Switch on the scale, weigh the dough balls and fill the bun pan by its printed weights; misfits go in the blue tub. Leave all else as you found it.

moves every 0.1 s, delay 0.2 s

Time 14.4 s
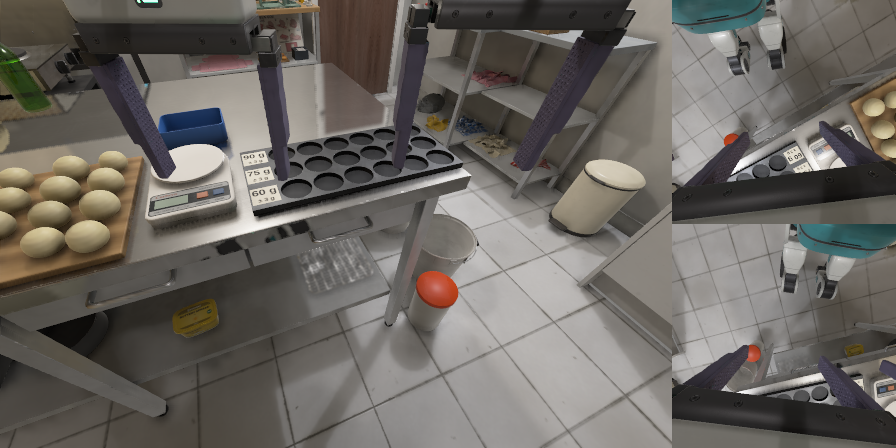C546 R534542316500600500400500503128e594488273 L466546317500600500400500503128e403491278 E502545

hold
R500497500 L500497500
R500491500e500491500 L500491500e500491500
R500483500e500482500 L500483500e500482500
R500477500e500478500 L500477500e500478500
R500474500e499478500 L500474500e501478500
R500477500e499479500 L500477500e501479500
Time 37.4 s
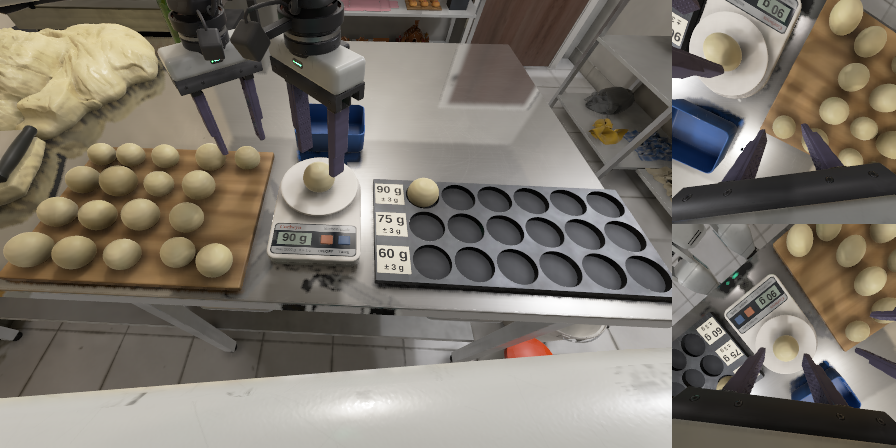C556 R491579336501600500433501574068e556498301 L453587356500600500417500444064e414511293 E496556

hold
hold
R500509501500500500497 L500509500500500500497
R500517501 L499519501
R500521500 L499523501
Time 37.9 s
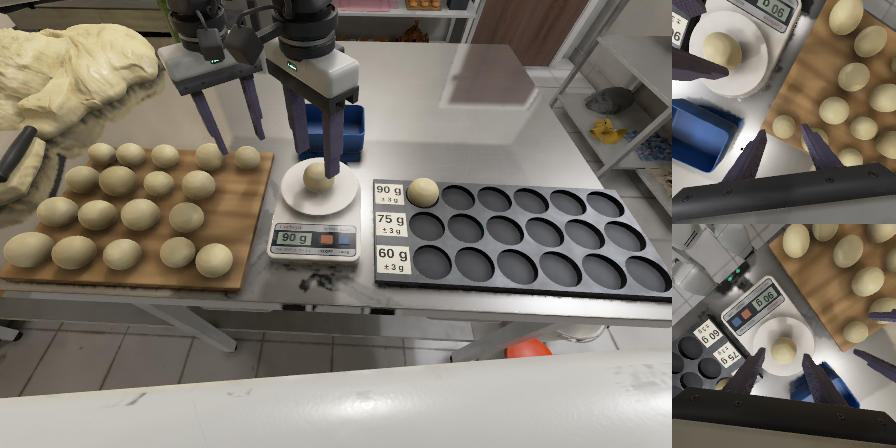C556 R491580336500600500433500575068e555498301 L453587356500600500417500444064e413511293 E496556

R500519499 L500521501e501507502
R500514499 L500516500500500500497e501504501
R500510500500500500497 L500511500
L500506500500500500497
hold
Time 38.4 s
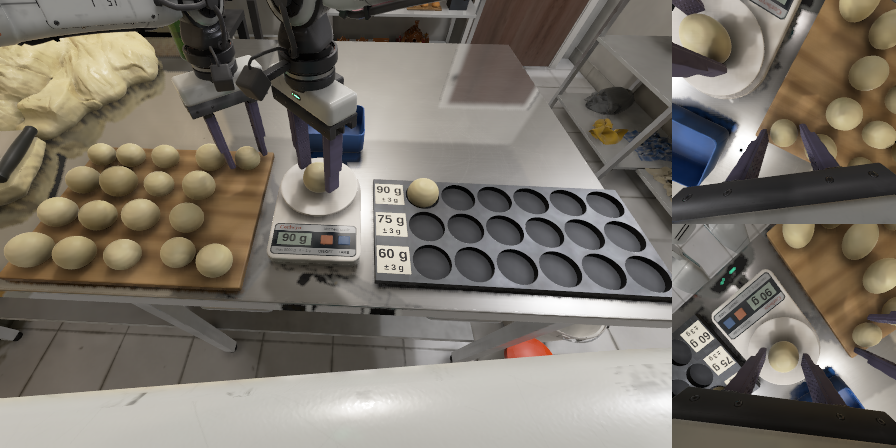C556 R491589336500600500433500575065e555502303 L453597356500600500417500444058e414515294 E496556

hold
R500500500500500500497 L500499500500500500497
hold
R500500500500500500497 L500500500500500500497
hold
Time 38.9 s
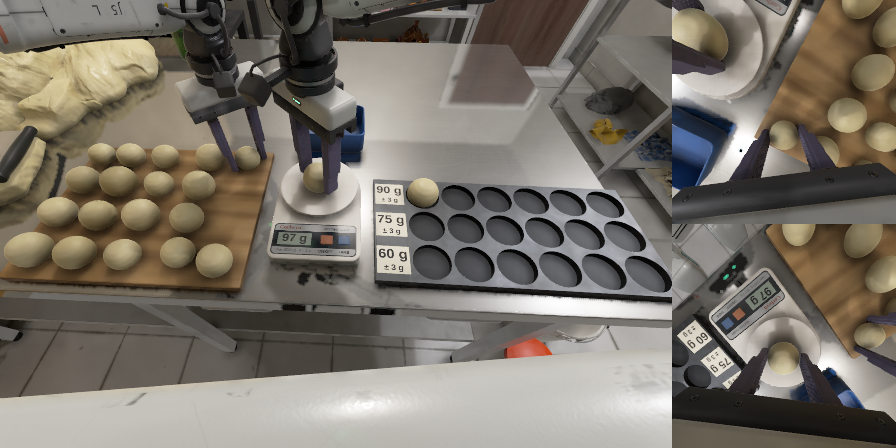C556 R491591336500600500433500575059e555503303 L453599356500600500417500444052e414516294 E496556

R500500500500500500497 L500500500500500500497
hold
hold
R500497500500500500497 L500497500500500500497
R502493500 L501492500
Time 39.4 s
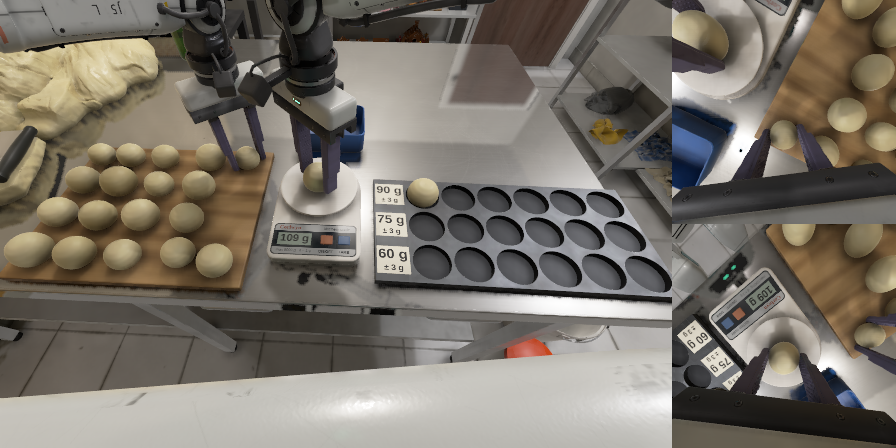C556 R491591336500600500433500575056e555503303 L453599356500600500417500444048e414516294 E496556

R510491500 L502483499
R521491499500501500497 L506477496
R534493499500502500500 L518475491500500500497
R543497498500503500500e538491493 L530479484
R549498498500503500500e542492490 L539489479
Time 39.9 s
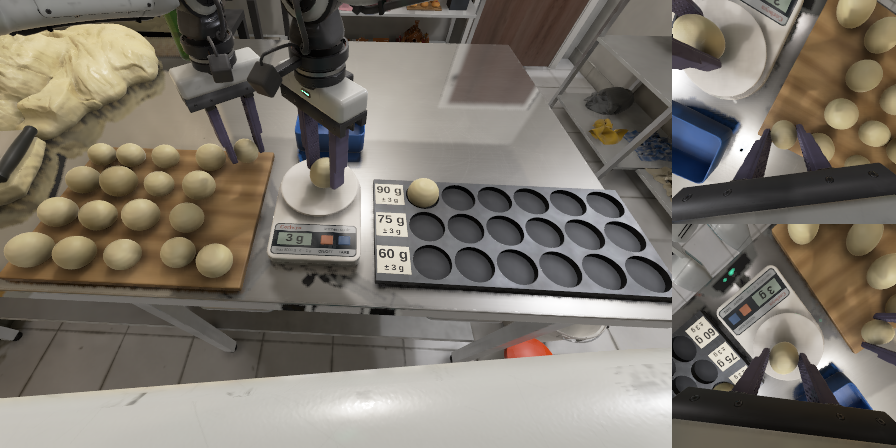C556 R495587336500600500434500575053e560501302 L454592356500600500417500443045e414513293 E496556

R552499498499503500497e543495488 L543498477
R552499498499503500500e543497486 L543502477500500500497
R552499498500503500500e542499484 L540503478
R552500498500503499500e540501482 L534503481
R551500498499503499500e540509482 L529504484
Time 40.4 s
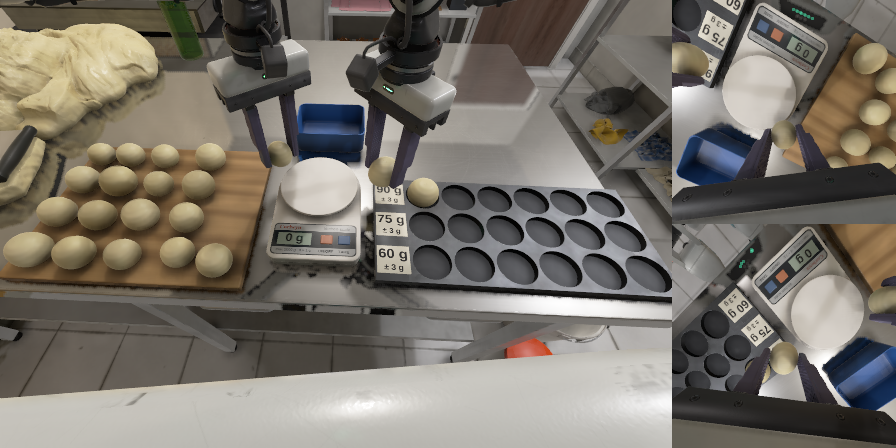C556 R522586335499600500438499579051e583497296 L475587345499600500417500444043e421507294 E496556

R549502498499503499497e540516483 L524506488
R545506498e534514483 L518507491500500499497
R536514498500502499500e524513487 L509508495
R524520499e519520493 L502508498
R512522500
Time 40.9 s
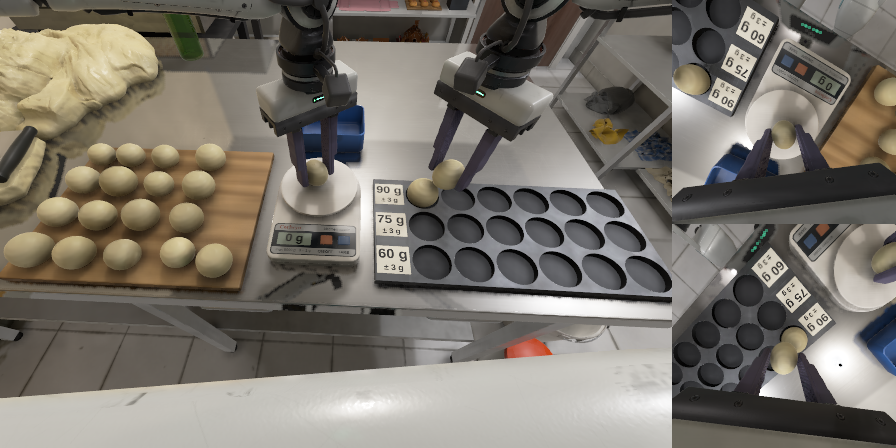C556 R547587334499600500442499582049e605502286 L489589337499600500418500443042e429507295 E496556

R505520500 L500501500
R501515499
R500510500
R500505500500500500497
hold
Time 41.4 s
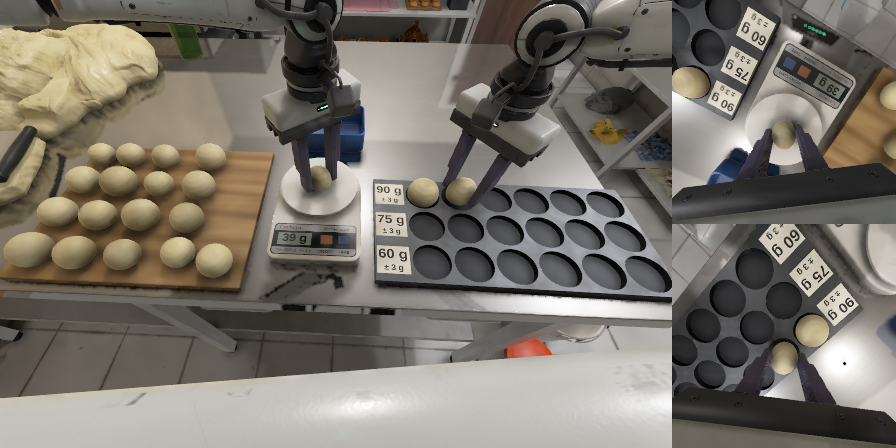C556 R557597334500600500443500582049e611510286 L491592336500600500418500443041e430508295 E496556

hold
hold
hold
R499500500500500500517 L500500500500500500523
hold
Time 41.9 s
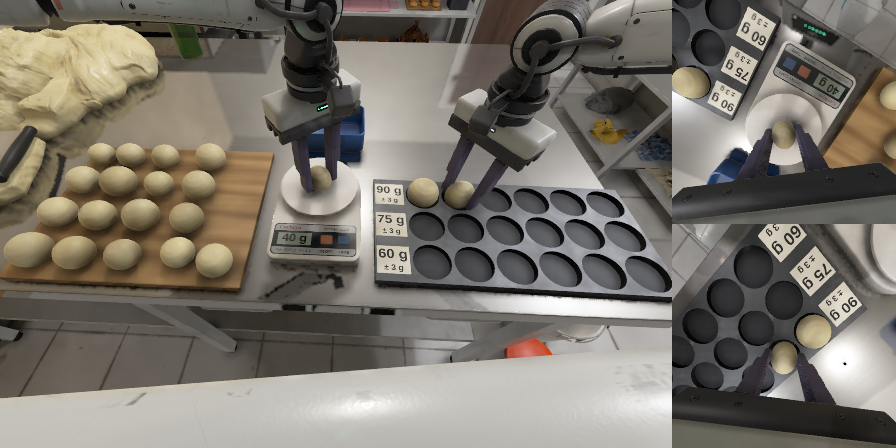C556 R557599334500600500443500582048e610510286 L491592336500600500418500443041e430508295 E496556

R500500500
hold
R500499500 L500499500
R500493500 L500492500
R499485500 L499484500
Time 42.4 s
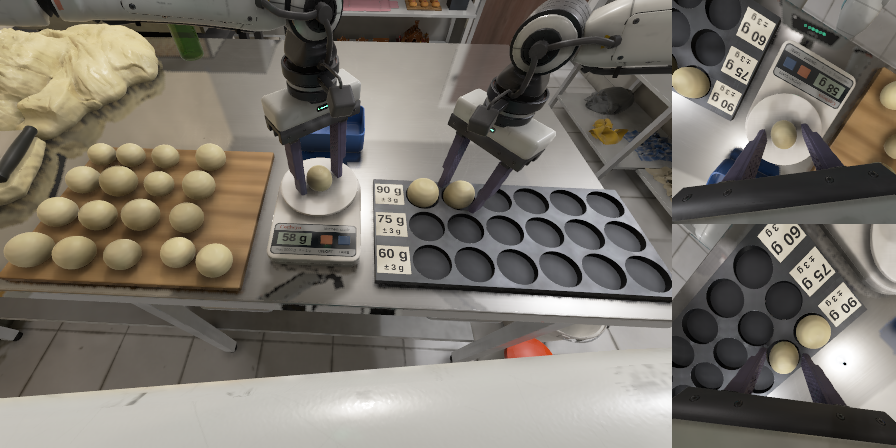C556 R557599334500600500443500582065e610510286 L491592336500600500418500443064e430508296 E496556

R494477500 L497476497
R487472500 L492473492
R473474501 L480482481e477482488
R460480502 L469493471
R453487502e466486519 L463500466
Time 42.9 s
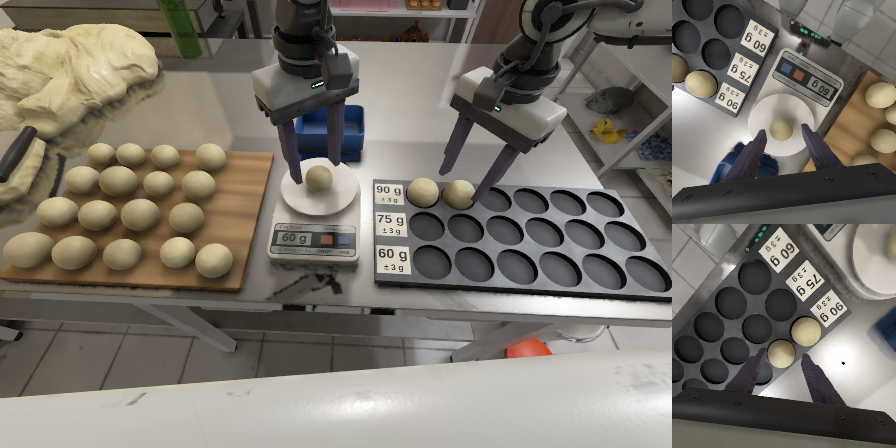C556 R554590334500600500443500582065e609507285 L489582334500600500418500443064e427503293 E496556

R450493502e463489519 L462503465
R450495502e462493518 L462504465
R450495502e461495516 L462504464
R450495502e460496514 L464504466
R450495502e459498512 L466505468
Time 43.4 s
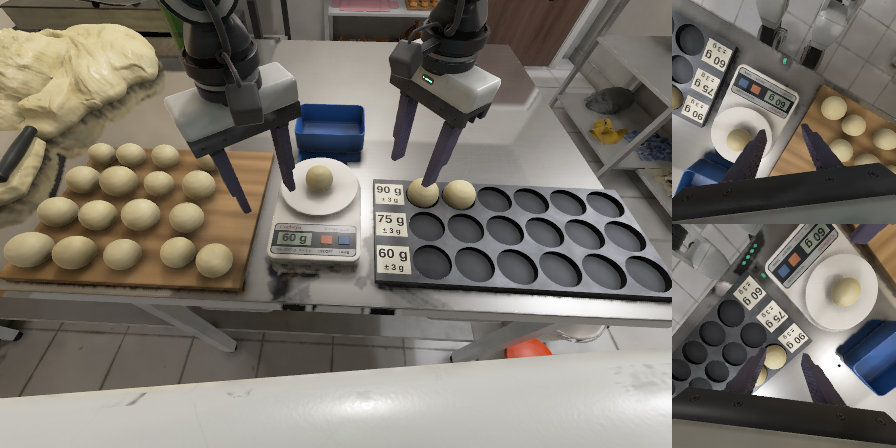C556 R529583335501600500443500582065e590501295 L470582316501600501418501443064e404497282 E496556

R453495502e460500509 L471506473
R455496502e462502507 L477507478
R462498502e467503505 L485509486
R470500501e473503503 L492510492
R478502501e481504502 L497507496
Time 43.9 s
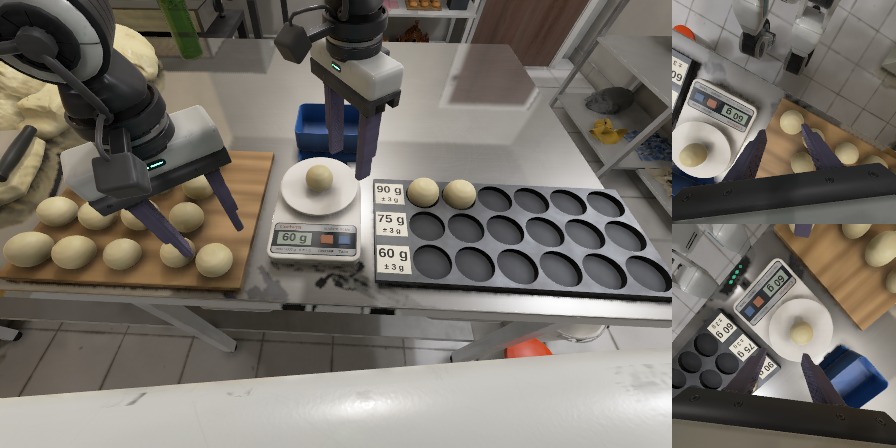C556 R502580336501600500443501582065e567500302 L453584300501600501418501443064e387499269 E496556

R486504501e488503501
R493503501
R498501500
hold
hold
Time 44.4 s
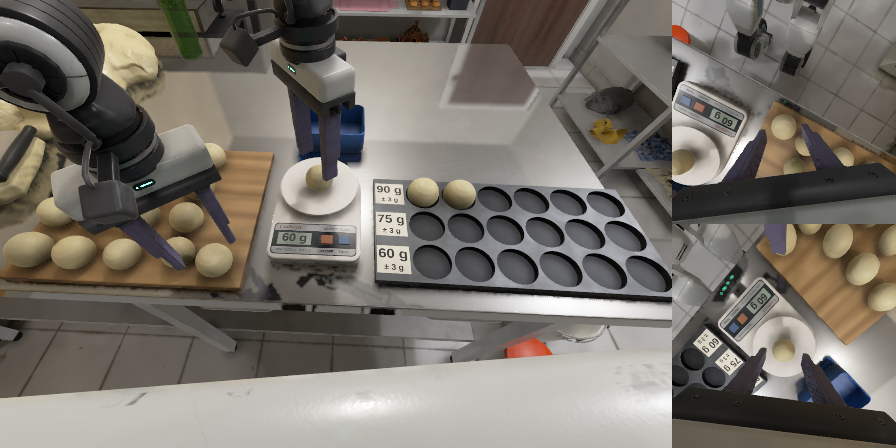C556 R491581336501600500443501582065e556502303 L451587298500600500418500443064e385500267 E496556

hold
hold
R501508500500500500497 L500510500500500500497
R501516500 L500519500
R500518500 L500521500
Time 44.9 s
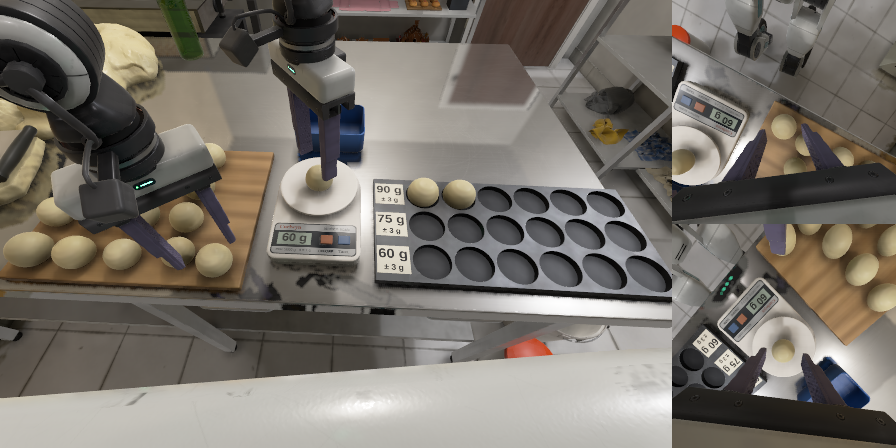C556 R491581336500600500443500582065e557501303 L451587298500600500418500443064e385500268 E496556

R500516500 L500519500500500500497
R500512500500500500497 L500515500
R500508500 L500510500
R500505500500500500497 L500505500
hold
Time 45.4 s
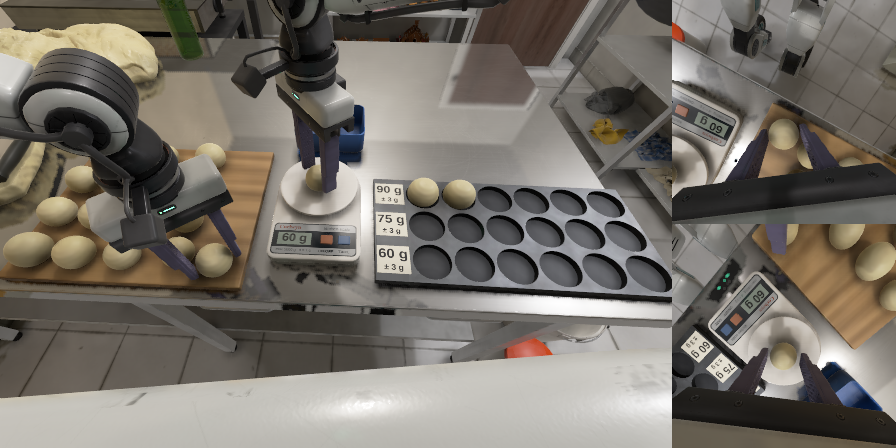C556 R491589336500600500443500582059e557505304 L451597298500600500418500443058e385505271 E496556

hold
hold
R500499500500500500497 L500500500500500500497
hold
R500500500500500500497
hold
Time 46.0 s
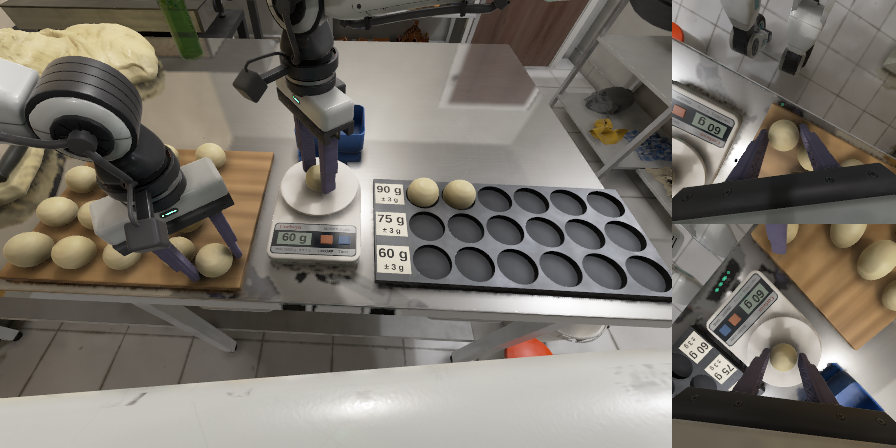C556 R491590336500600500443500582053e556506304 L451598298500600500418500443058e385505271 E496556

R500500500500500500497 L500500500500501500497
hold
L500500500500500500497
hold
R500499500500500500497 L500499500
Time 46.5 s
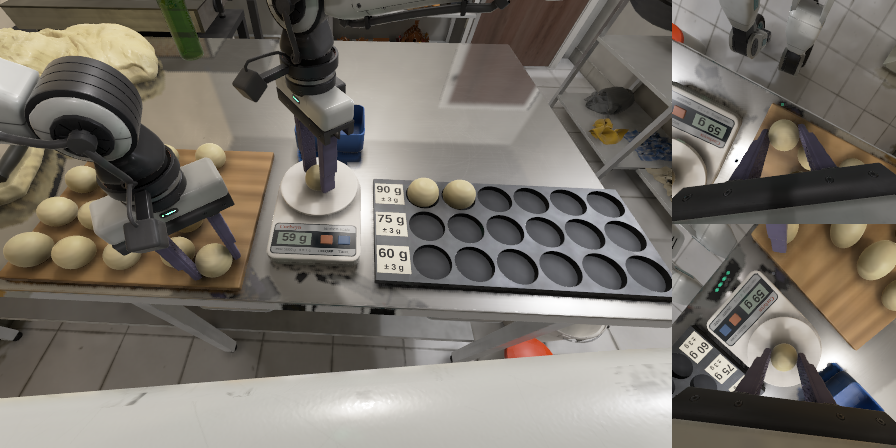C556 R491590336500600500443500582048e556506304 L451598298500600500417500444053e385505271 E496556

R500496500 L500495500500500500497e501495498
R503493497 L502488501e501491497
R510491492500499501500 L503480503
R519492486500497501497 L510476510500500500497
R527495480500496500500 L521478520
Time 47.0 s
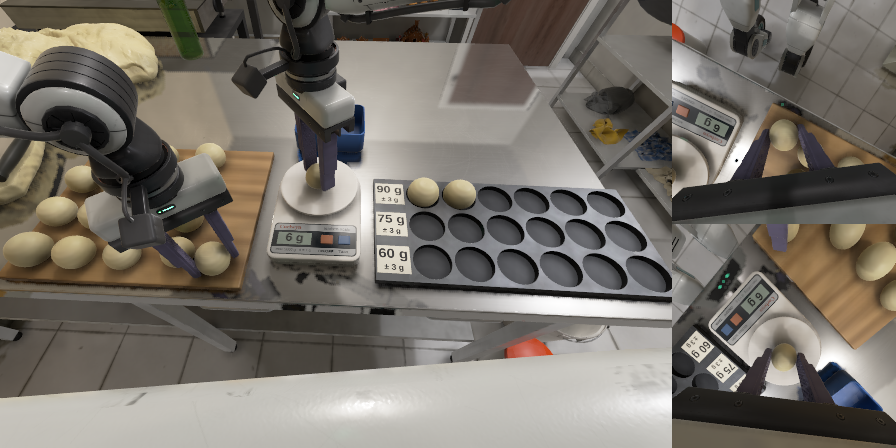C556 R491589336501600500443500582046e557505304 L451596298500600500417500444050e386503271 E496556

R533498475500495500500 L530485528
R537499472500494500500 L535494532
R539499470499494499497e540490485 L537500535500500500497e540499528
R539499469499494499500e539492483 L537502536e542501525
R539499469499494499500e540496482 L537502534
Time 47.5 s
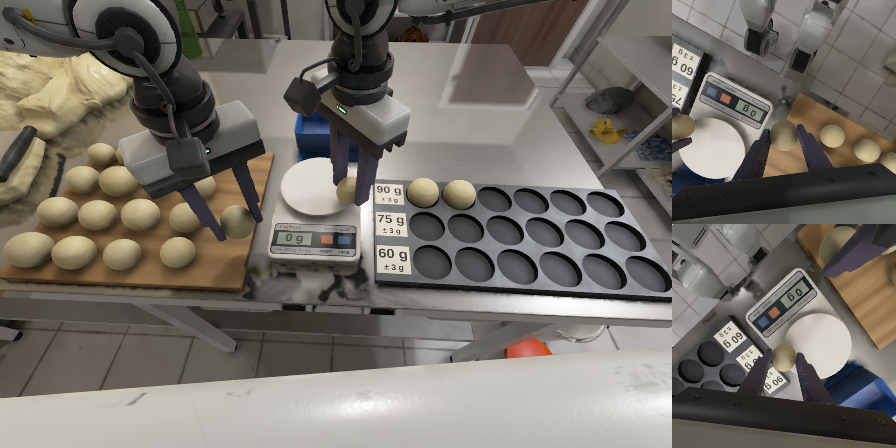C556 R507586324499600501436499577044e576500300 L463587310500600500417500444048e398500279 E496556

R540500470499494499500e540499480 L535501532
R538502472499494500500e538501478 L531502530
R534505473499494500500e534505479 L526503526501500499497
R528511478499495499497e526510485 L521504521
R520518485499497499500e516511493 L516506517
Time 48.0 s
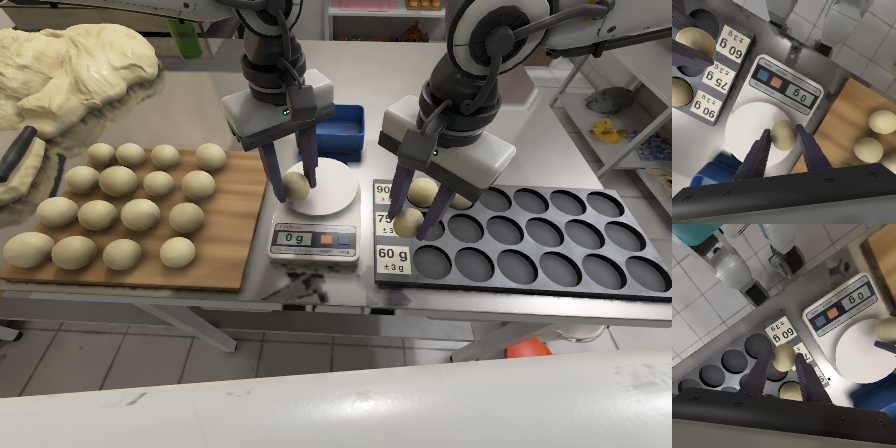C556 R528587307499600501428499569043e599498289 L483588328500600499417499444046e420503292 E496556

R512522491 L511507512
R505521496 L504508506
R501516499 L500506501
R499511500
R500507500
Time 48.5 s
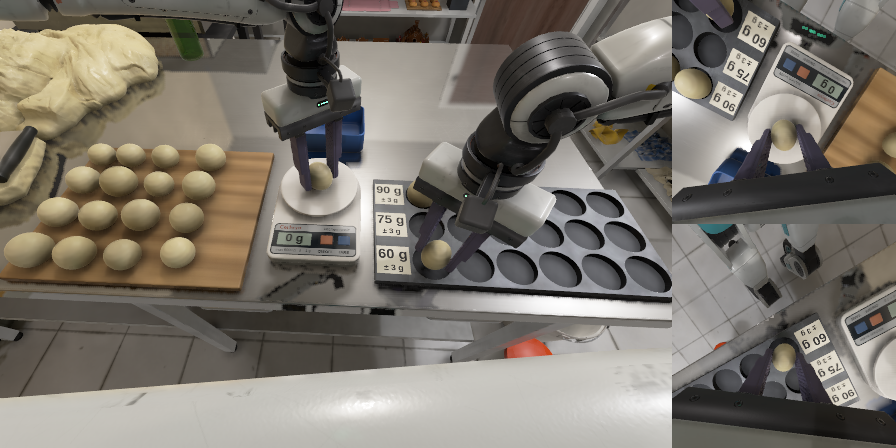C556 R538596300499600500425500566042e608503285 L491591336500600499417500444045e430507295 E496556

L500500500
R500500500
hold
hold
R500500500500499500523 L500500500500500500522
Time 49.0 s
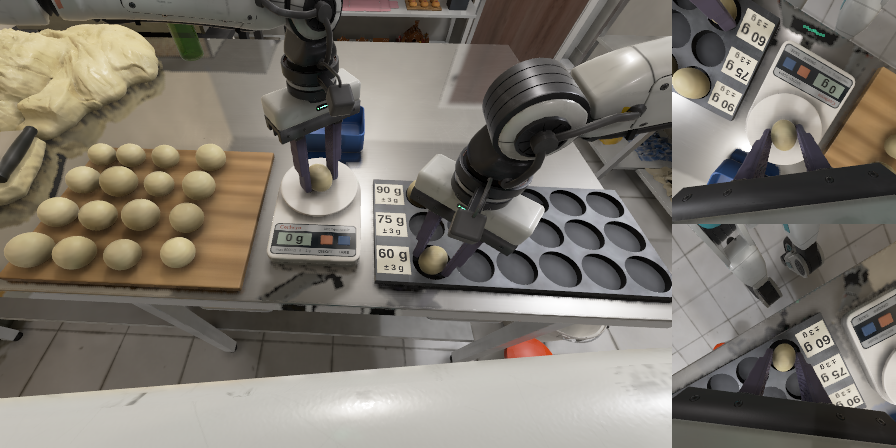C556 R538600300500600500425500566041e607505287 L491592336500600500417500444045e430507295 E496556

hold
hold
hold
hold
hold
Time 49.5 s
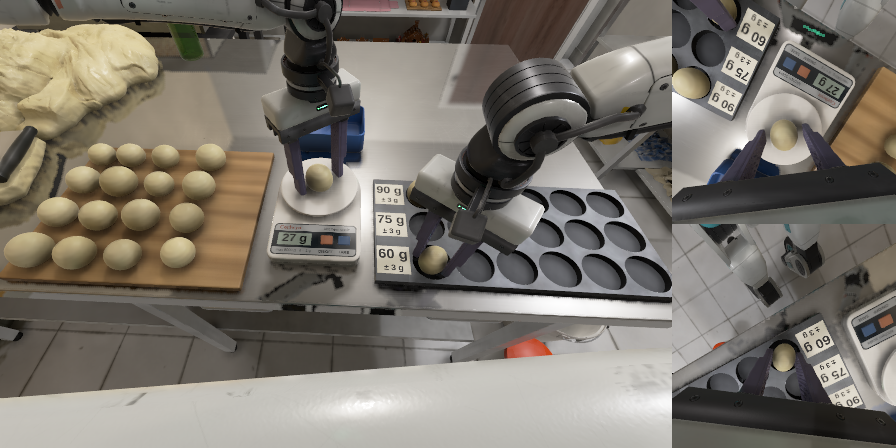C556 R538600300500600500424500565042e607505287 L491592336500600500417500444067e430507295 E496556

R500495500 L500496500
R500488500 L500488500
R497479502 L497479500
R491472507 L493472500
R481472515 L480475501
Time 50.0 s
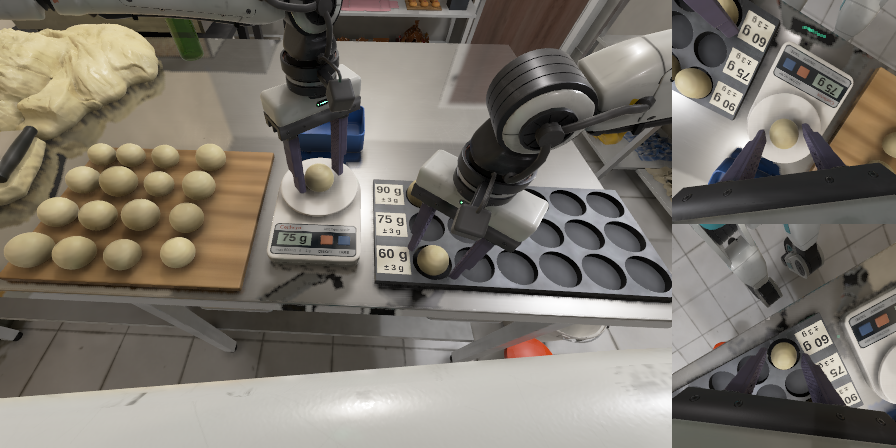C556 R538597300500600500424500565064e607504286 L491590336500600500417500444067e430506295 E496556

R470477523e469484514 L463487501
R462484529 L451497501
R459490532 L447502501
R458493532 L448504502e463500485
R458494532 L448504501500500501500
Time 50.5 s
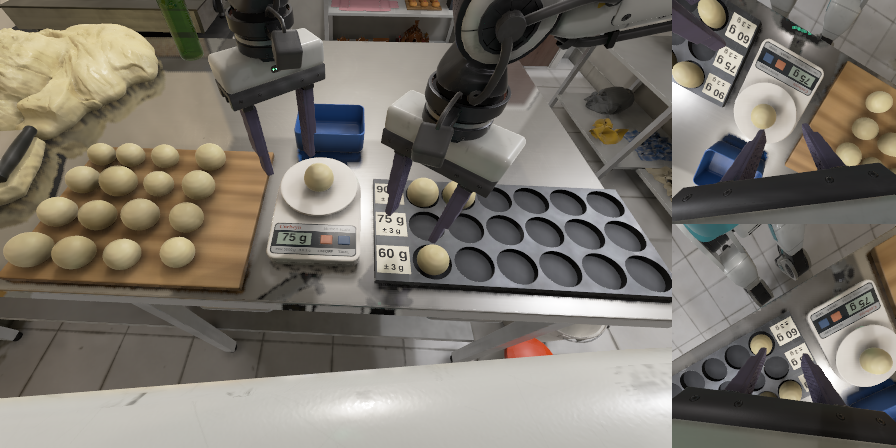C556 R525584310500600500424500565064e595497291 L476580336501600500417501444067e417502290 E496556

R459494532 L448503501
R460494531 L450504501
R465495528 L456505501
R470497524 L463507501
R478501519 L473509500
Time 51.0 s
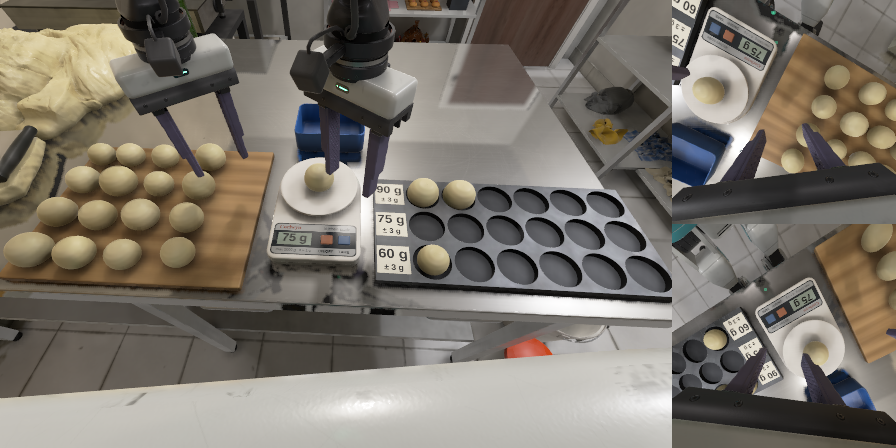C556 R502580327500600499424501565064e571499301 L447582337501600500417501444067e397504281 E496556

R485504513 L484511500
R492504508e489500500 L493508500
R497502504e495498499 L498503501
Le502496500
L500500500
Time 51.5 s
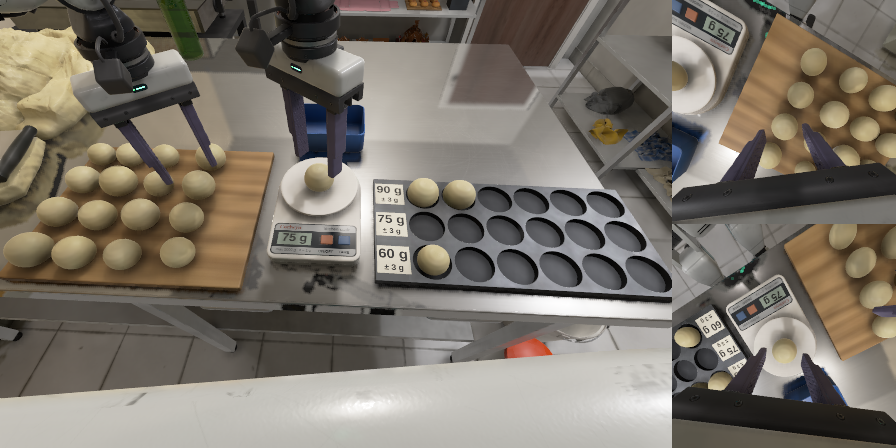C556 R491580336500600499424501565064e557502303 L434586337500600500417500444067e390508277 E496556

hold
hold
R500508500500500500497 L500510500500500500497
R500516500 L500519500
R500520500 L500522500
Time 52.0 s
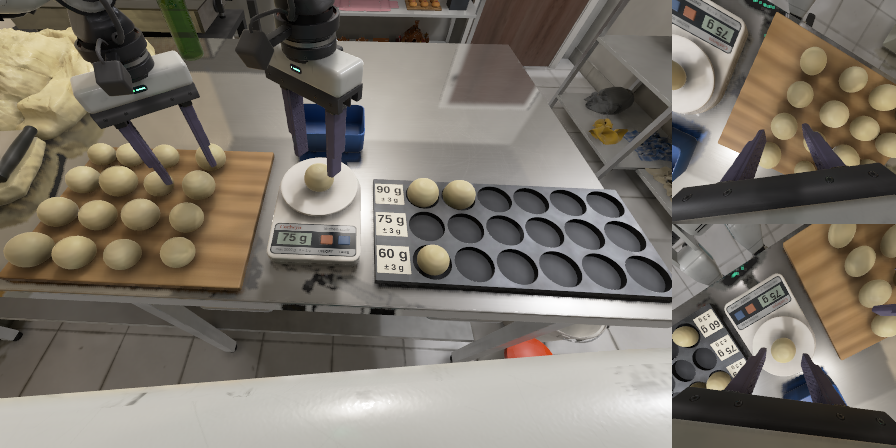C556 R491580336500600500424500565064e557502303 L434587337500600500417500444067e390507277 E496556

R500518500500500500497 L500521499
R500513499 L500517499
R500509499 L499511500
R500505500 L500505500
hold
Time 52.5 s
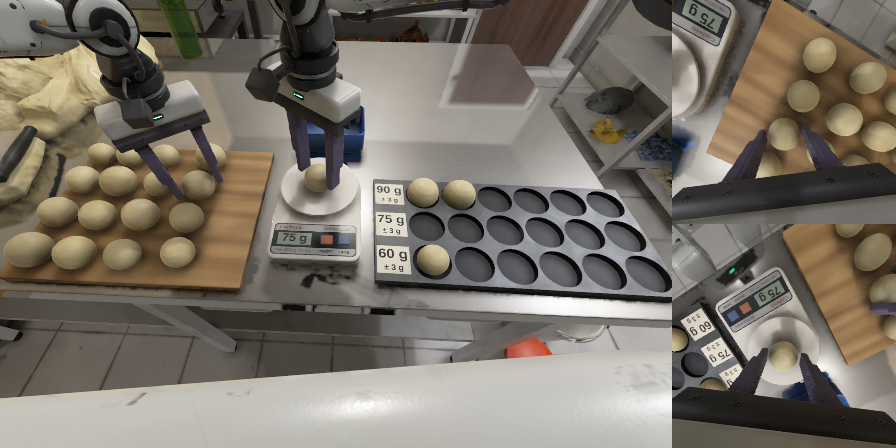C556 R491589336500600499424500565059e557506305 L434597337500600500417500444064e390512279 E496556

hold
L500500500500500500497
R500500500500500500497
hold
L500500500500500500497
hold
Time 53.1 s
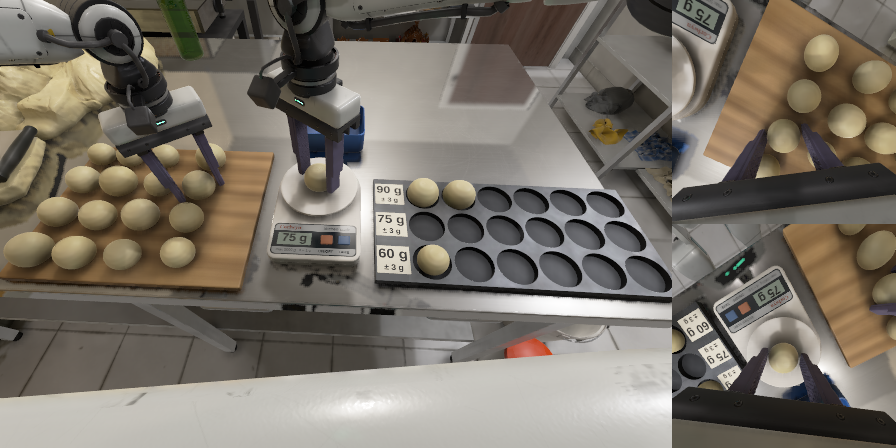C556 R491591336500600500424500565059e557507305 L433599337500600500417500444061e390512279 E496556

R500500500500500500497 L500500500500500500497
hold
R500500501500500500497 L500500500500500500497
hold
R500499500 L500499500
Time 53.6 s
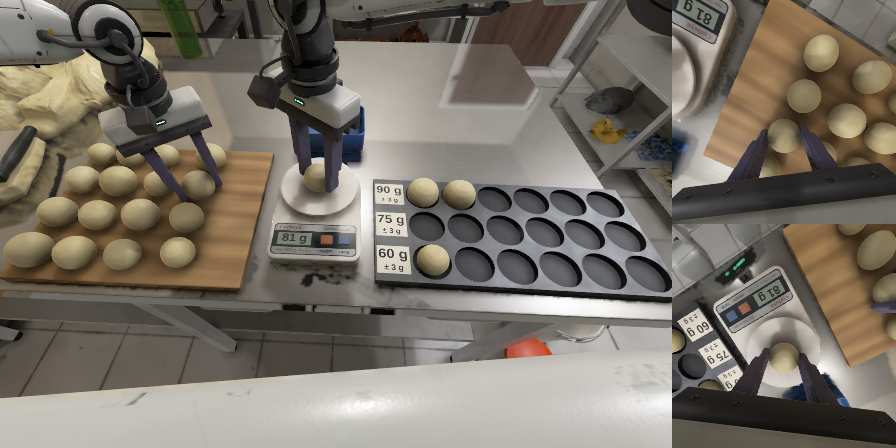C556 R491591336500600500424500565053e557507305 L433599337500600500417500444056e390512279 E496556

R500497499 L500496500500500500497
R501494499500500500497 L500492500
R508491497 L503483500
R518490493 L508475500500500500497
R530493488 L522474500
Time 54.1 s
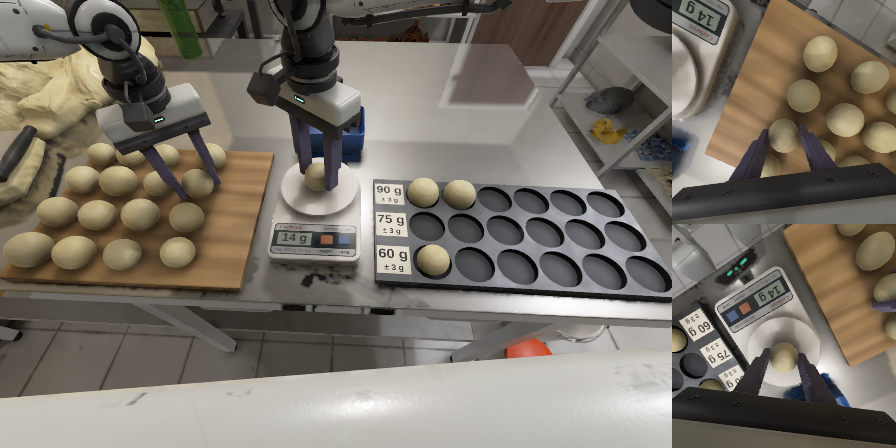C556 R491590336500600499424500565051e557506304 L433598337500600500417500444053e390512278 E496556

R539497485500501500497 L536478499e521485511
R544499483 L546488499e528488516
R546499481 L551498499500500500497e532495519
R547499481 L553503499e535498519
R547500482499500499497e543496480 L553503499e536498518
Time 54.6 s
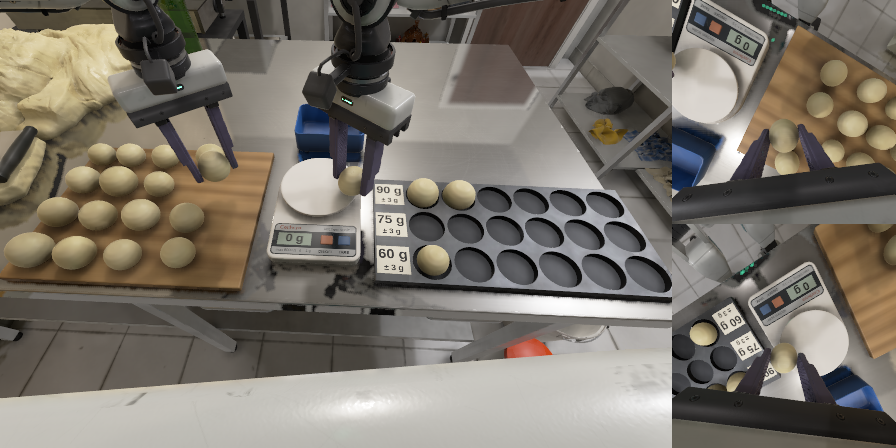C556 R508587329499600500425499566048e576501301 L448586337500600500417500444051e398506283 E496556

R545503483e539499479 L551502499e536500516
R540507484e536504481 L547502499e535501513
R531514487e527508486 L541503499500500499497
R521520492 L535504499
R510522496500500499497 L528506499
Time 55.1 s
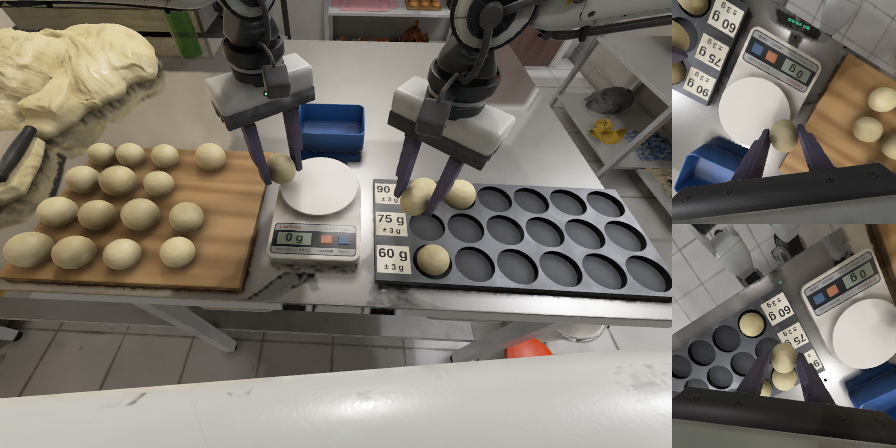C556 R533588320499600500424499566047e600501290 L477587336499600500417499444049e418505292 E496556

R503520498 L521506500
R501514500 L511507500
R500509500 L503507500
R500505500 L500505500
hold
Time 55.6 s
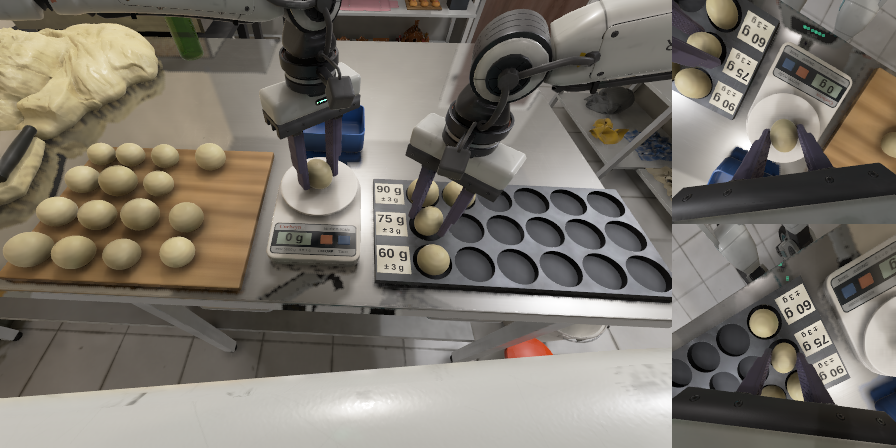C556 R539597317500600500425500566045e604506289 L490590336500600500417500444048e429507295 E496556

hold
R500500500500500500523 L500500500500500500517
hold
hold
hold
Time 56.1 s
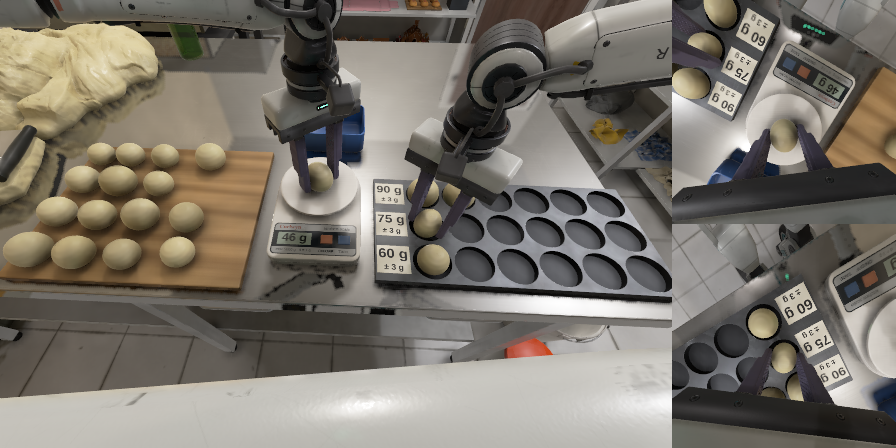C556 R539599317500600500425500566045e604506290 L491592336500600500417500444048e429508296 E496556

hold
hold
R500499500 L500499500
R500493500 L500493500
R499485500 L500485500
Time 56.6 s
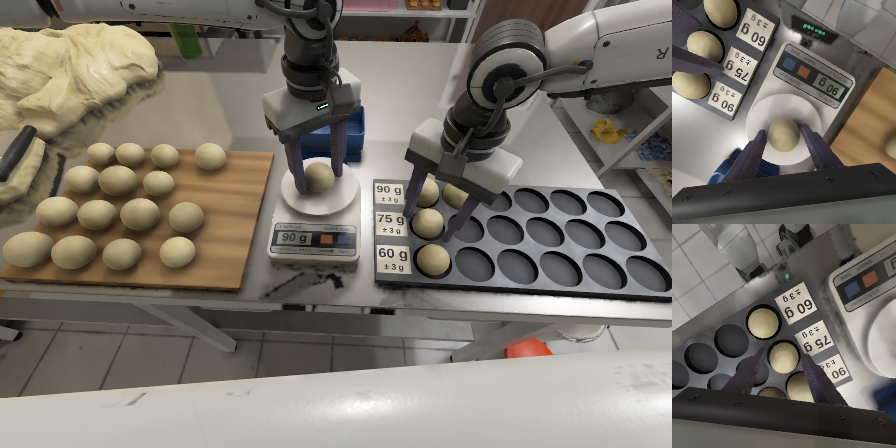C556 R539599317500600500425500566068e604506290 L491592336500600500417500444065e429508296 E496556

R495477502 L498477500
R489473504e492487500 L494473498
R478474509e480485507 L480478494
R466478513e470487514 L464488489
R459484516e462491517 L456496488
